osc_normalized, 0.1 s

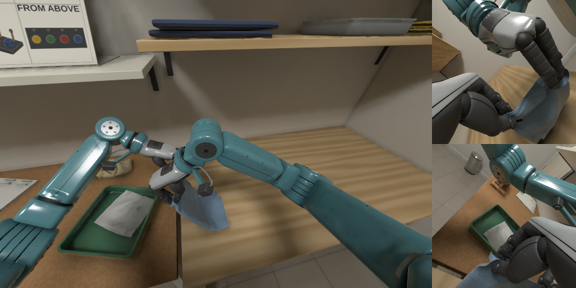R 420 54 184, 0 0 -100, 21 98 0, 0, tips 15 35 124, 20 48 124, 4 47 125. L 517 34 184, -7 -33 -94, 20 92 -34, 0, tips 15 -36 125, 21 -49 125, 7 -46 125. Base. Head -12 38. Camera 177 -22 553, 77 -16 -62, -21 -98 0

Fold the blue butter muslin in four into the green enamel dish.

[0.000, 0.000, 0.000, 0.000, 0.000, 0.000, 1.00, 0.000, 0.000, 0.000, 0.000, 0.000, 0.000, 0.000, 0.000, 0.000, 0.000, 0.000, 0.000, 0.000, 0.000, 0.000, 1.00, 0.000, 0.000, 0.000, 0.000, 0.000, 0.000, 0.000, 0.000, 0.000, 0.000, 0.152, 0.000, 0.000, 0.000]
